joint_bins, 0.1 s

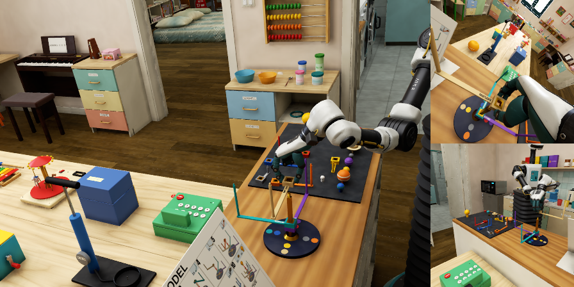R joints 46 -7 73 -36 -95 55, 615 -254 229, 7 5 -100, 51 -86 0, 26, tips 15 26 124, 24 67 125, 7 67 125, -10 43 56, -22 42 51. Torso joints 443. Base. Camera 1293 483 894, -46 -76 -46, -81 57 -13

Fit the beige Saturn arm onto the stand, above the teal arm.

127 128 127 128 129 129 30 128 128 128 128 128 128 128 128 128 128 128 128 128 128 128 128 128 128 128
